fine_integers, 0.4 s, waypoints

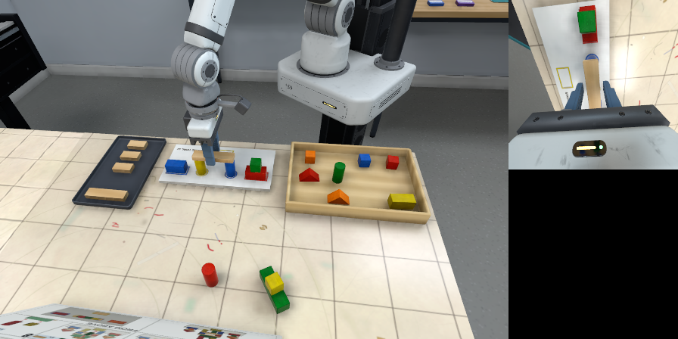R 552 51 77, -1 0 -100, 80 61 -1, 37. Base. Camera 847 526 566, -47 -53 -71, -72 70 -4
55247,5149,7715,-13911,-28108,118,3674,0,0,0

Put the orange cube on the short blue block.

54245,5836,10914,-13915,-28114,110,3674,-10,3,-2
